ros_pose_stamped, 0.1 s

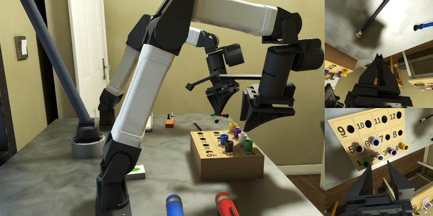R 399 -212 122, 1 34 -94, 22 92 34, 43. L 446 91 70, 16 -27 -95, 86 52 0, 6. Camera 65 -876 340, 18 95 -24, 98 -19 -3
right_pose: {position: {x: 0.3991, y: -0.2118, z: 0.1223}, orientation: {x: -0.109, y: -0.979, z: -0.173, w: 0.014}}
right_gripper: {position: 0.0434}
left_pose: {position: {x: 0.4459, y: 0.0907, z: 0.0699}, orientation: {x: 0.485, y: 0.860, z: -0.081, w: 0.139}}
left_gripper: {position: 0.0064}

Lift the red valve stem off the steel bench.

right_pose: {position: {x: 0.3993, y: -0.1597, z: 0.1415}, orientation: {x: -0.156, y: -0.943, z: -0.290, w: 0.044}}
right_gripper: {position: 0.0317}
left_pose: {position: {x: 0.4385, y: 0.0811, z: 0.1119}, orientation: {x: 0.491, y: 0.855, z: -0.064, w: 0.154}}
left_gripper: {position: 0.0017}
